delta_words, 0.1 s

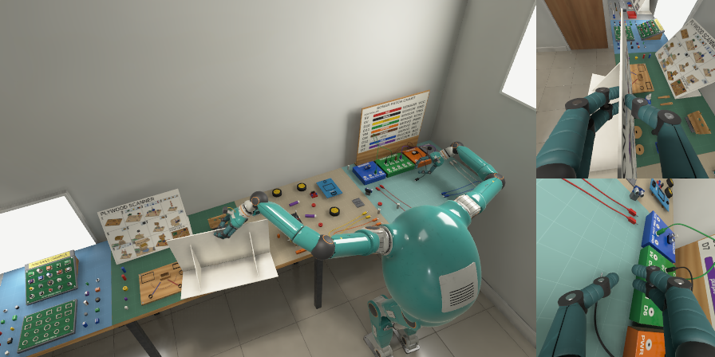R 792 1398 1599, -78 63 2, -48 -61 63, 18, tips 0 -18 145, 12 16 146, -12 17 147. L -298 1089 927, -78 62 -12, -17 -2 99, 0, tips 0 5 145, 12 -11 145, -12 -7 145. Base. Camera 2305, -6 66 75, 100 8 0

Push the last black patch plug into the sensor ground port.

R right 13 down 12 near 8 tipnear 17 cw 1 tipleft 5 open 1i500500500m500500500 L up 1 tipaway 0t500474483i500522489m500527483 B500500500
